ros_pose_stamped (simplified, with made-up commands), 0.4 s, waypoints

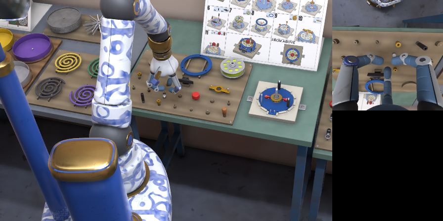R 454 -107 52, 1 -1 -100, 71 71 0, 20, tips 0 -18 132, 15 9 132, -15 9 132. Base. Camera -878 -301 1317, 69 11 -71, 5 -99 -10
pose: {position: {x: 0.4541, y: -0.1069, z: 0.0524}, orientation: {x: 0.381, y: 0.924, z: -0.004, w: 0.007}}
gripper: {position: 0.0195}
thumb: {thumb_x: 0.0000, thumb_y: -0.0182, thumb_z: 0.1321}
index: {index_x: 0.0151, index_y: 0.0087, index_z: 0.1321}
middle: {middle_x: -0.0153, middle_y: 0.0087, middle_z: 0.1323}
base: {forward: 0.0000, left: 0.0000, turn_left: 0.000}

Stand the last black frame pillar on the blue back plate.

pose: {position: {x: 0.4488, y: -0.0188, z: 0.0455}, orientation: {x: 0.377, y: 0.926, z: 0.000, w: 0.004}}
gripper: {position: 0.0196}
thumb: {thumb_x: 0.0000, thumb_y: -0.0183, thumb_z: 0.1320}
index: {index_x: 0.0144, index_y: 0.0080, index_z: 0.1320}
middle: {middle_x: -0.0155, middle_y: 0.0087, middle_z: 0.1322}
base: {forward: 0.0001, left: -0.0001, turn_left: 0.000}
